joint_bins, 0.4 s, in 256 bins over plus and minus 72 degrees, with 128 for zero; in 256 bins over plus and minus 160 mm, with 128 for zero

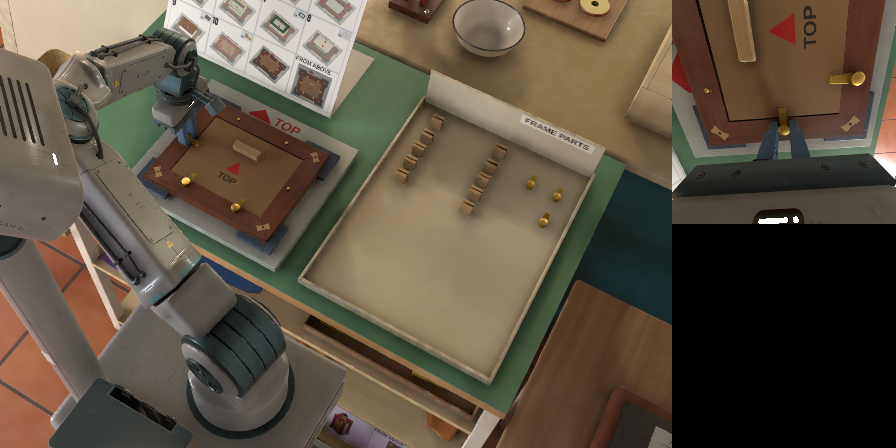R joints -81 60 -56 96 57 58 94, 450 377 53, 0 -1 -100, -100 0 0, 14. Torso joints 581. Base. Camera -280 -302 1319, 47 23 -85, 49 -87 4

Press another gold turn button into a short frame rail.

128 128 128 128 128 128 128 58 128 128 128 128
